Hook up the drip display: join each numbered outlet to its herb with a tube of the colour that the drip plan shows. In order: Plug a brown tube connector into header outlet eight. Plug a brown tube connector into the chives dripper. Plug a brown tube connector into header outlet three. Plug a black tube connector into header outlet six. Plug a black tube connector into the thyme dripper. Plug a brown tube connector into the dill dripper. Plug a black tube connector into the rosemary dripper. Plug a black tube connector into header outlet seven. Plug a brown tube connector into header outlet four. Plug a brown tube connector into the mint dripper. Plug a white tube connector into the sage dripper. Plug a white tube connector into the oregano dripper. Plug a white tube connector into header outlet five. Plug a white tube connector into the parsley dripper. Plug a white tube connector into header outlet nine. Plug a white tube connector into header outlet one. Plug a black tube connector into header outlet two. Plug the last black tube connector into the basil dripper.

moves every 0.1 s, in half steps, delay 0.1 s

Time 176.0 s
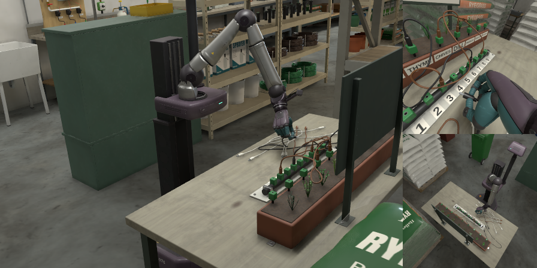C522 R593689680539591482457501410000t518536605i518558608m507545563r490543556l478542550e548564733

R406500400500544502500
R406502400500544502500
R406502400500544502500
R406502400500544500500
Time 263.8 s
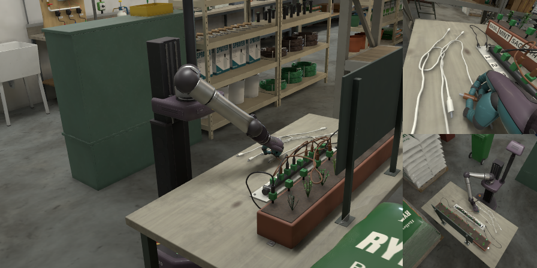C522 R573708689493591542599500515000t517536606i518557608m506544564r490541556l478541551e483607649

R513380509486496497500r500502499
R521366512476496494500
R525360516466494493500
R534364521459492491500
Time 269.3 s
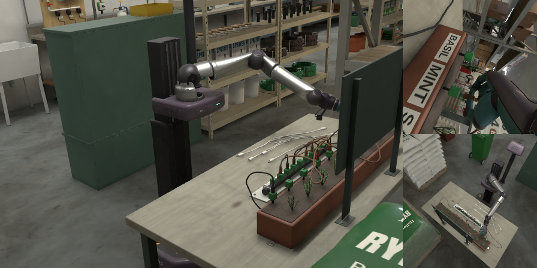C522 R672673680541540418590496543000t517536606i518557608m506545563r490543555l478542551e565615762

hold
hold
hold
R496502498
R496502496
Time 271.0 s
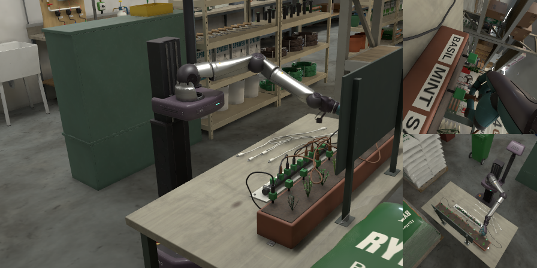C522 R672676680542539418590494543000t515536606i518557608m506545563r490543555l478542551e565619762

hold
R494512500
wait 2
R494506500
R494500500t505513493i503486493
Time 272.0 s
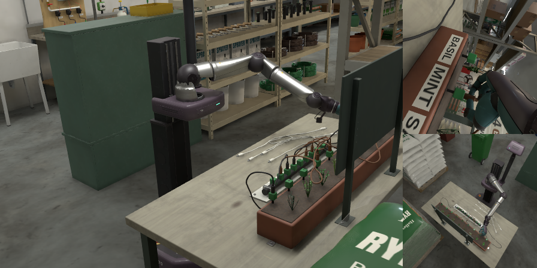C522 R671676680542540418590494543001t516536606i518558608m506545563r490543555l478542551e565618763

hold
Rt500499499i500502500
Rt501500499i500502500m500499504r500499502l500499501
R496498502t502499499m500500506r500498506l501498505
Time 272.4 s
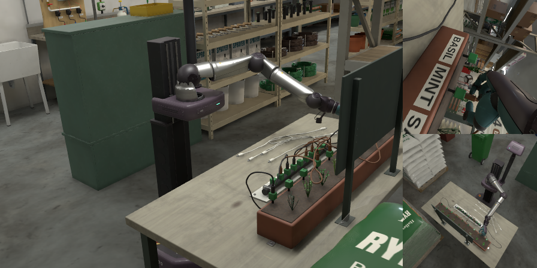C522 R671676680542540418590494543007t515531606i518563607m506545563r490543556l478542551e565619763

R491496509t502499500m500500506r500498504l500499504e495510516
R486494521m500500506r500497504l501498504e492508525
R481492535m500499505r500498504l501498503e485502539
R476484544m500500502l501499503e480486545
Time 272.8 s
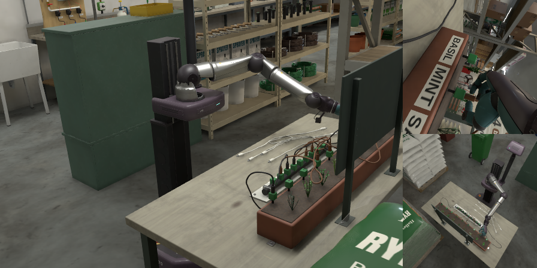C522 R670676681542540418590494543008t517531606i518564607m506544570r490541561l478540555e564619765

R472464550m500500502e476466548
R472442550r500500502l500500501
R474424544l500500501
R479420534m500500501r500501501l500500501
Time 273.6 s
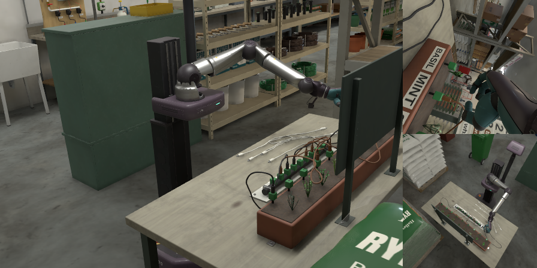C522 R665661694542539418590494543008t517531606i518564607m506544574r490540566l479539559e557605775

hold
R471498516
R443498531t500503499i500498499m500500499r500500499
R411496551503500506500t501500500i499500500m500500501r500500501
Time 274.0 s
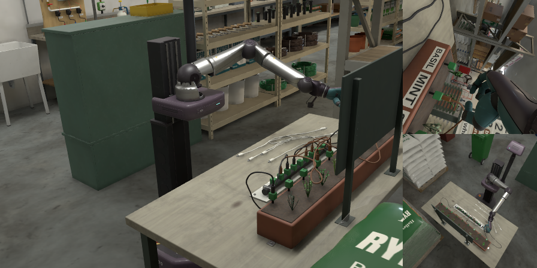C522 R663661695542540418590494543008t517531606i518564607m506544574r490540566l479539559e557604776

R393496559505498512500t500502499i500498499m500500499r500500499
R389498553506492525500t501504499i501496499m500500497r500501498l501501498
R394504543505484535500t501505498i501495498r500500497
R409506529503478540500i501496499m500500497r500500497l501501497
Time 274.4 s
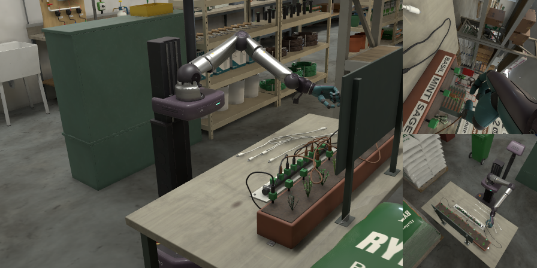C522 R647661704541545420589500546003t518534605i518561607m506543572r490541564l479539558e548595785

R422510518500474544500t499497502i499502502m500500502r500500502l500500502
R433510509500472544500i499503502r500500502l500500502
R444508501500472544500
R456504496501478536500m500500502r500500501l500500501
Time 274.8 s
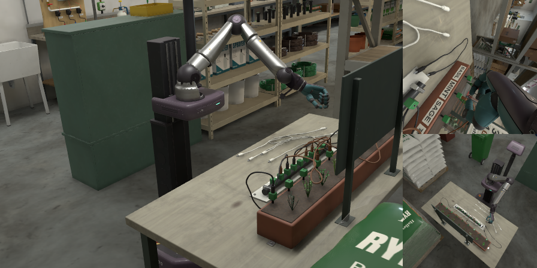C522 R633664707539556427578523559005t517532606i518562608m506543573r490540565l479540559e541569768

R470498496502486526500t500499500r500500501
R478500496501492518500e485458416
R482500497501494514500e488468427
R480510494503494516500e491474411
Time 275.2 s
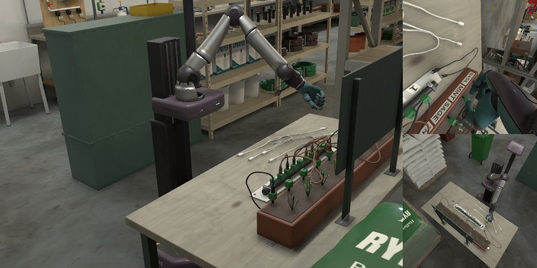C522 R629665707537561429570532564006t517532606i518562608m506543574r490540566l479539559e538560755

R478514494502494518500
R485504491501496514500e481474340
R487494491499494514500e475484321
R487488489499494516500e474496333
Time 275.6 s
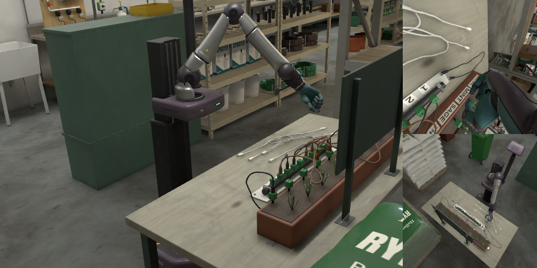C522 R627667706532565431565538566006t517532606i518562608m506543574r490540566l479539559e536556738

R481494492502492520500e478508360
R477502492504492524500e485516388
R471508490505492533500
R465512483505492541500
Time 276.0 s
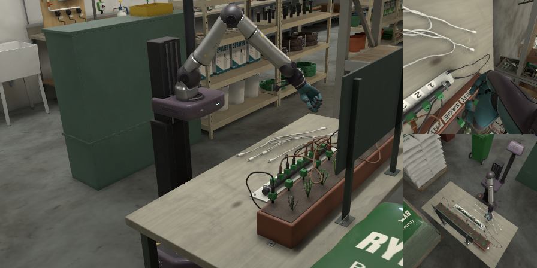C522 R624667704528568432558545568006t517532606i518562608m506543574r490540566l479539559e532556714

R462514477506492549500
R462514475508492551500
R462514475510494551500
R464514477510494551500
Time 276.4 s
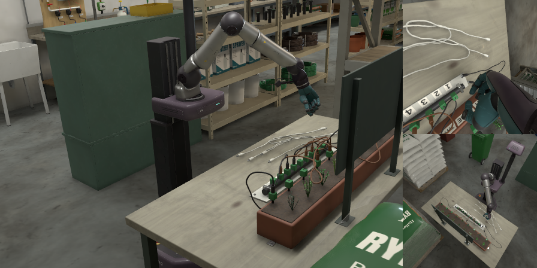C522 R618670700512575435542555572006t517532606i518562608m506543574r490540566l479539559e532562699

R464514475510496551500
R464514475510496551500
R464514475510496551500
R464514475510496551500
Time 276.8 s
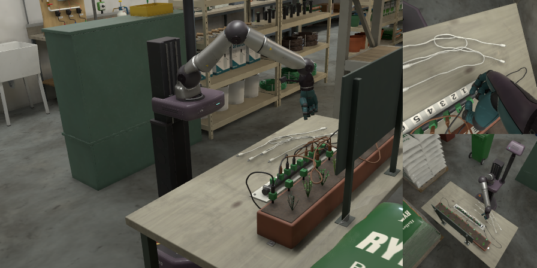C522 R611673696489579440521561577006t517532606i518562608m506543574r490540566l479539559e537572692

R464514475512496551500
R462516475512494551500
R460516473514488549500
R458518470516482546500
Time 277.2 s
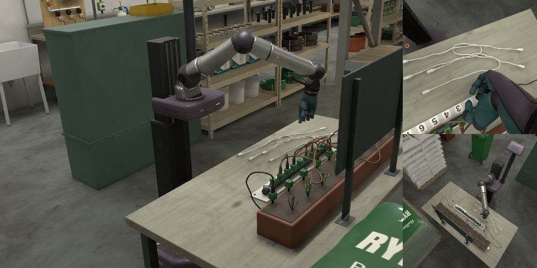C522 R605675693470578445504559581006t517532606i518562608m506543574r490540566l479539559e542580691

R456518470519476538500
R454518470523472532500
R454516468526468526500
R454516470530464523500
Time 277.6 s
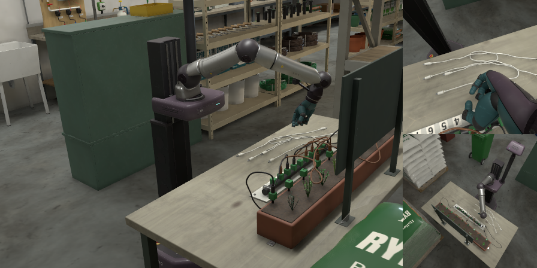C522 R598678688461577449481548586006t517532606i518562608m506543574r490540566l479539559e546589688

R458518472531464519500
R458522474533464517500
R460524477535464513500
R462528479535464513500
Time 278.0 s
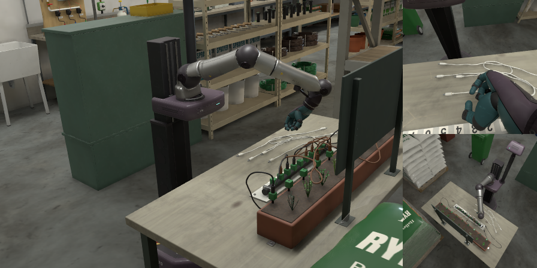C522 R591681684463581455459529586006t517532606i518562608m506543574r490540566l479539559e546594684

R461532481535464511500
R463538485535464509500
R459552485532466507500e491546469
R457566486528470504500e489548469
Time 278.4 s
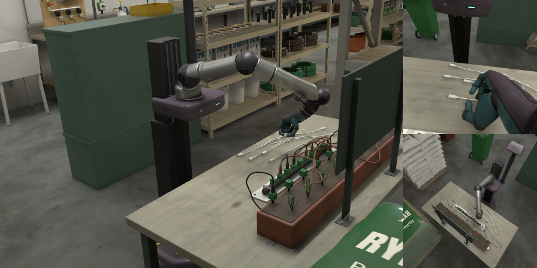C522 R585688681467588466439507579006t517532606i518562608m506543574r490540566l479539559e544601679

R457572490520480502500e490544473
R462568493
R474548496
hold
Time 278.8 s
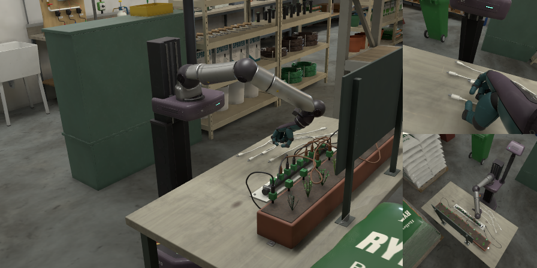C522 R580699680469590471432500573006t517532606i518562608m506543574r490540566l479539559e543606675

hold
hold
hold
R483512493500498500500
R467528487500496500500
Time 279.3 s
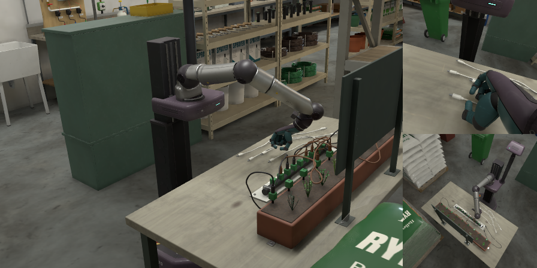C522 R579701680469590471432500573006t517532606i518562608m506543574r490540566l479539559e543607675

R457538482500494500500
R457538482
R467536487500496500500
R477534492
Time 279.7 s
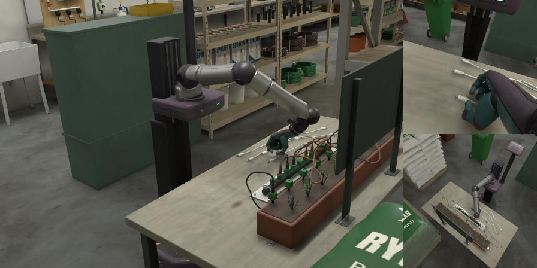C522 R573707677470590470430500571006t517532606i518562608m506543574r490540566l479539559e540608672

R486532495
R492528497
R496522500
R498516500
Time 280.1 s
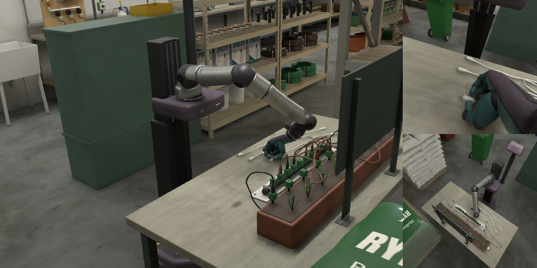C522 R571711676470590470429500571006t517532606i518562608m506543574r490540566l479539559e540611672

R498510500
hold
hold
hold
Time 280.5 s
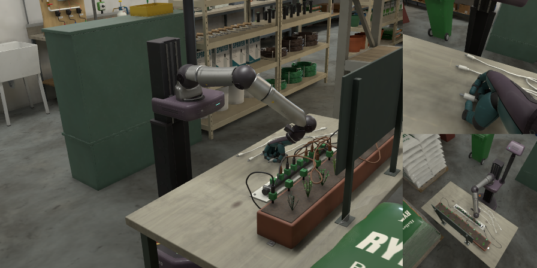C522 R571714676470590470429500571006t517532606i518562608m506543574r490540566l479539559e541612672

hold
R498498500
hold
R498496500
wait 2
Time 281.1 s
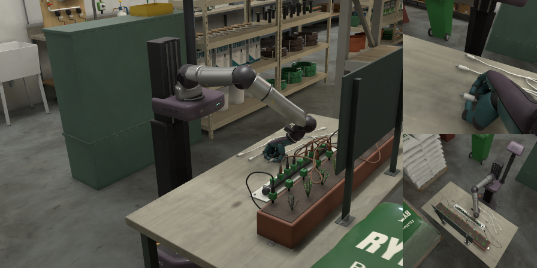C522 R571713676470590470429500571006t517532606i518562608m506543574r490540566l479539559e541612672

hold
hold
Rt500505500i500495500
hold
Ri501495500
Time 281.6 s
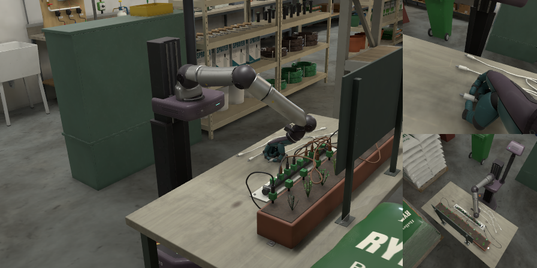C522 R571713676470590470429500571003t517534606i518560608m506543574r490540566l479539559e541612672

Rt500500499i500497499
Rt501507495i502491494m500500498r500500498l500500498
Rt502514491i503486490m500500497r500500497
Rt502517490i503485490m500500497l501500497
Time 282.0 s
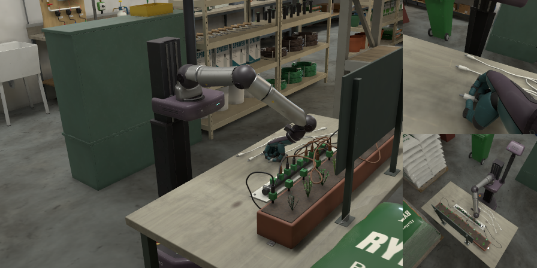C522 R571713676470590470429500571000t518535606i519558607m506543573r490540565l479539559e541612672

Ri503484490m500500497r500500497
Rt501515492i502485492m500500497r500500497l501501498
Rt501511494i501489494m500500497l500500498
Rt501507496i501492496m500500497r500500497l500500498
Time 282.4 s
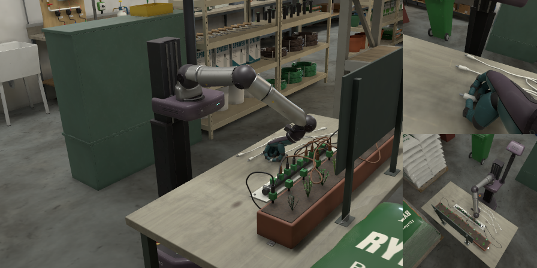C522 R571713676470590470429500571000t518536606i519558608m506543569r490540561l479540556e541612672

Rm500500497l500500498
Rm500500497r500501497l500501498
Rm500500497l500501498
R498500502
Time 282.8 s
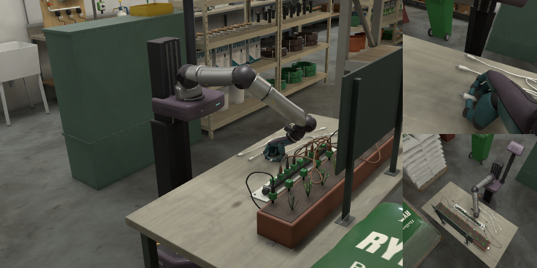C522 R571713676470590470429500571000t518535606i519557608m506543565r490541558l479540553e541612672

Rt501508496i501492495m500501498r499501498l500501498
Rt501509496
Rt501510496i501490495m500502499
R498500500t501510495r500502499
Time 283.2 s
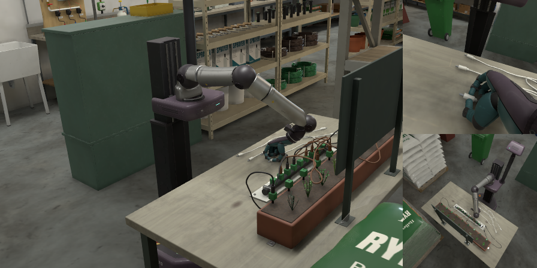C522 R571713676470590470429500571000t518535606i519557608m506544563r490542556l478542551e541612672

Rt501511495
Ri502489494
R498498500t501512494
R498484500t501513493i503487492
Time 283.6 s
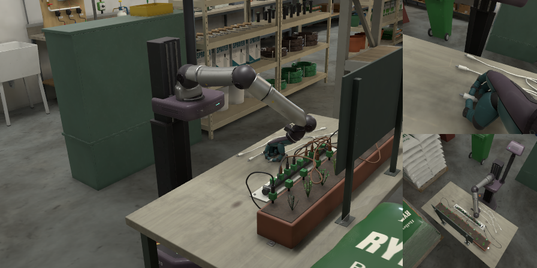C522 R571713676470590470429500571001t518536606i518557608m506545563r490543556l478542551e541612672

R498466500t501515492i503485491
R500440500
R502416502500504500500
R506392504500514500500t502515491e474442494
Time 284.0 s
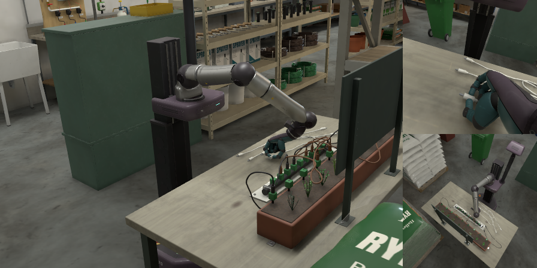C522 R571708676470590470429500571001t518536606i519557608m506545563r490543556l478542551e540609672

R510378505500528500500
R512376505502538500500
R514384505502546500500t502517490i503484489
R520392506502550500500t502518489i503483488
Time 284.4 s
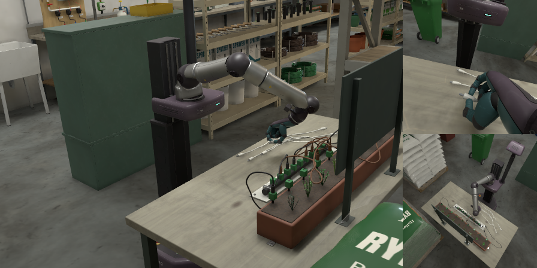C522 R573689677466591475441500581001t518536606i519557608m506545563r490543556l478542551e535599671

R525400508500552502500
R535406511500552502500
R545414516500550500500
R557422519500550496500t502516491i503484490
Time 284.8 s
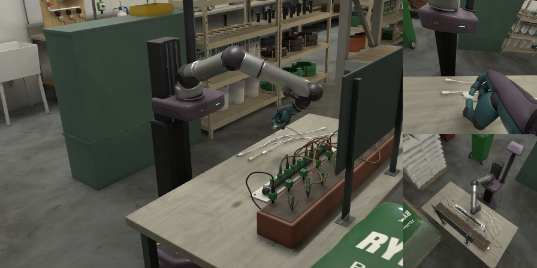C522 R577673679460590486466500594001t518536606i519557608m506545563r490543556l478542551e531592671

R564434521503548490500t502513493i503487492
R566448524503546482500
R566458524502542474500
R562468521501540466500t502515491i504485490
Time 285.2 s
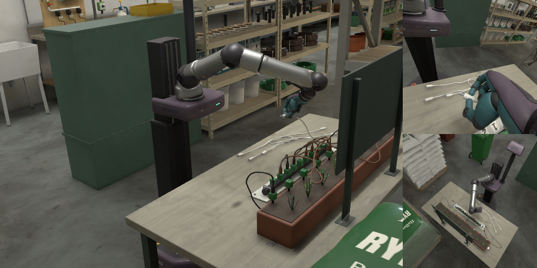C522 R588662683463593497492500600001t518536606i518557608m506545563r490543556l478542551e531589672

R560474521499538464500t502517490i504484489
R559478519497536462500t502518489i504483488
R558480521495534461500
R558480521493534459500
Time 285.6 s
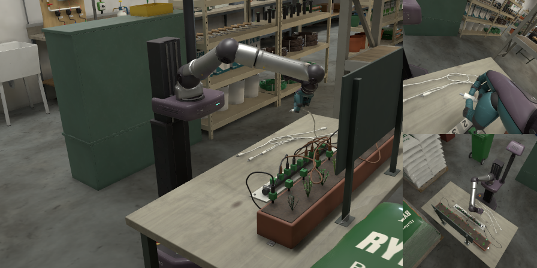C522 R599659686481598502514500599001t518536606i518557608m506545563r490543556l478542551e526584671

R558480521493534459500
R559480519491534461500
R559480519489534461500
R559482517485534463500
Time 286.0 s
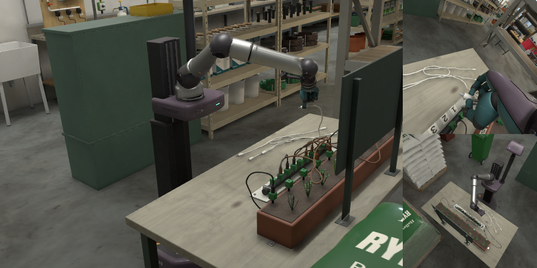C522 R610656690503600499532500595001t518536606i518557608m506545563r490543556l478542551e520579671

R561482513483534462500
R562484507481534464500
R562484501481534464500
R561486493479534466500
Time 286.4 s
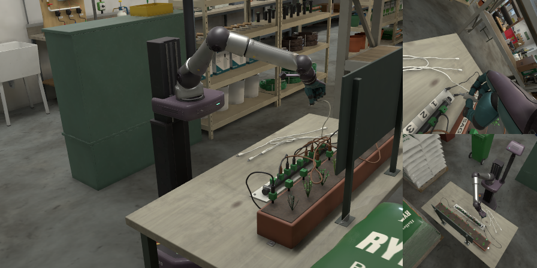C522 R621653691521597488550500587001t518536606i518557608m506545563r490543556l478542551e517573674

R559488485477534466500
R558492479475534468500
R556494473474534470500
R553496466472534472500
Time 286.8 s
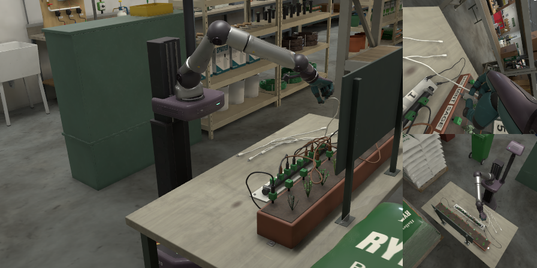C522 R632651688533590470566500575001t518536606i518557608m506545563r490543556l478542551e518567679

R549498460472534472500
R546498456470532473500
R544500451468532473500
R545500446464528475500
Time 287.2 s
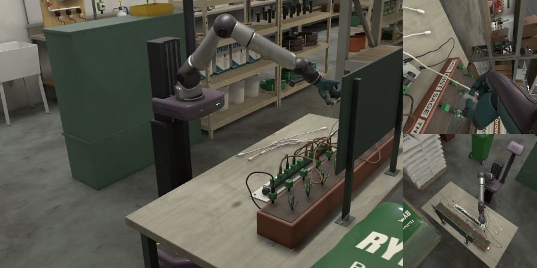C522 R641651680538578451579500561001t518536606i518557608m506545563r490543556l478542551e524563690

R547500442460526475500
R547506436458520472500
R547516438456514474500
R541538443458508476500
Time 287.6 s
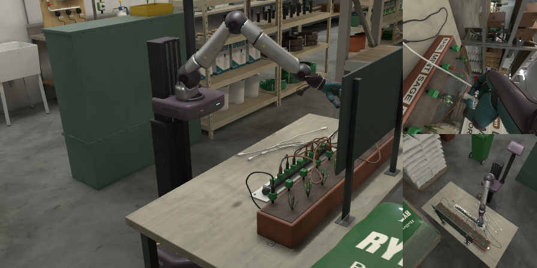C522 R649652670540561431587500550000t518536606i518557608m506545563r490543556l478542551e537562708

R532562456463504481500
R518572471473500486500
R507572487
R500560494t502516491i504484489
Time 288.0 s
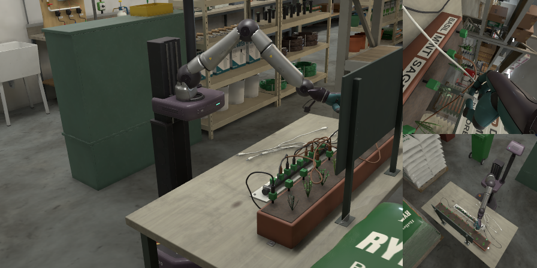C522 R654660663543543421588500548000t518536606i518557608m506545563r490543556l478542551e549572716

R498552498t501511494i503488492m500500499
R498540498t501507497i502491495
R498532500
R498520500
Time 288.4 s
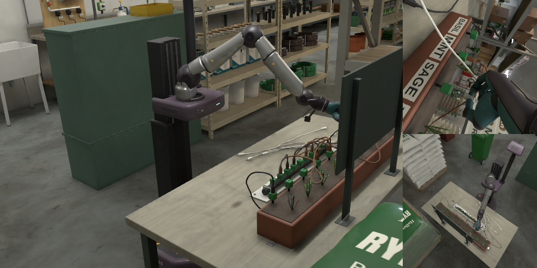C522 R655669662544541420588500548001t518535606i518557608m506545562r490543556l478542551e554579716

Rt501508496m500500501
hold
Rt500509495i501491494
R496498500t501510495
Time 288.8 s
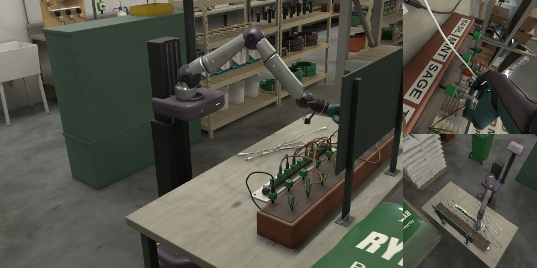C522 R655671662544541420588500548001t518535607i519557608m506545562r490543556l478542551e555581716

Ri502490494
hold
hold
hold
